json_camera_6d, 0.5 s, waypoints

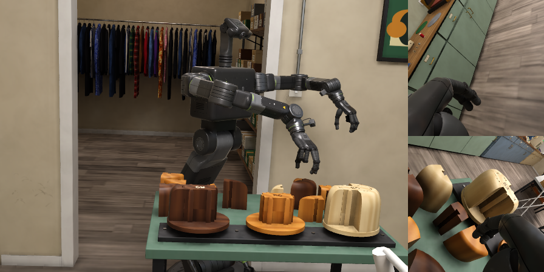R 396 124 1757, -11 99 12, 50 16 -85, 74, tips 15 2 125, 24 91 126, 6 91 126, -10 40 66, -21 39 60. L 686 -37 2198, -4 98 20, -68 -18 71, 61, tips 16 -9 124, 24 -85 126, 6 -85 125, -10 -40 66, -22 -39 60. Base. Camera 623, 5 -98 -20
{"right": {"position": [0.396, 0.124, 1.757], "rotation": [0.857, 0.034, 0.514, 0.503, 0.163, -0.849], "gripper": 0.074, "thumb": [0.015, 0.002, 0.125], "index": [0.024, 0.091, 0.126], "middle": [0.006, 0.091, 0.126], "ring": [-0.010, 0.040, 0.066], "little": [-0.021, 0.039, 0.060]}, "left": {"position": [0.686, -0.037, 2.198], "rotation": [-0.731, 0.109, -0.674, -0.681, -0.178, 0.710], "gripper": 0.061, "thumb": [0.016, -0.009, 0.124], "index": [0.024, -0.085, 0.126], "middle": [0.006, -0.085, 0.125], "ring": [-0.010, -0.040, 0.066], "little": [-0.022, -0.039, 0.060]}, "base": [0.000, 0.000, 0.000]}

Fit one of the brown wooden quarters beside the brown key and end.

{"right": {"position": [0.419, 0.149, 1.805], "rotation": [0.814, 0.033, 0.580, 0.570, 0.150, -0.808], "gripper": 0.074, "thumb": [0.015, 0.002, 0.125], "index": [0.024, 0.091, 0.126], "middle": [0.006, 0.091, 0.126], "ring": [-0.010, 0.040, 0.065], "little": [-0.021, 0.039, 0.060]}, "left": {"position": [0.686, -0.037, 2.197], "rotation": [-0.731, 0.108, -0.674, -0.681, -0.176, 0.711], "gripper": 0.061, "thumb": [0.016, -0.009, 0.125], "index": [0.024, -0.085, 0.126], "middle": [0.006, -0.085, 0.125], "ring": [-0.010, -0.040, 0.066], "little": [-0.021, -0.039, 0.059]}, "base": [0.000, 0.000, 0.000]}
